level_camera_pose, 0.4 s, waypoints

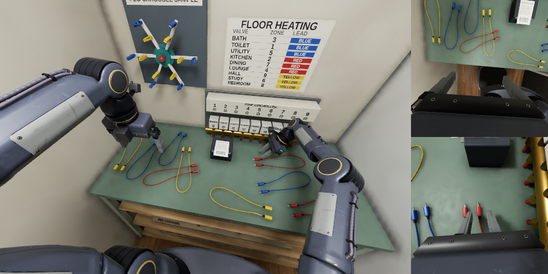R 313 654 561, -50 86 3, 6 -1 100, 32. L -191 345 328, 3 99 15, 98 0 -17, 110. Base. Camera 709, 0 69 73, 100 0 0
R578663390450586503506499600032 L452586332503599515598500483110 B500500500

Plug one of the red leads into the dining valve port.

R575673390450587503505500600032
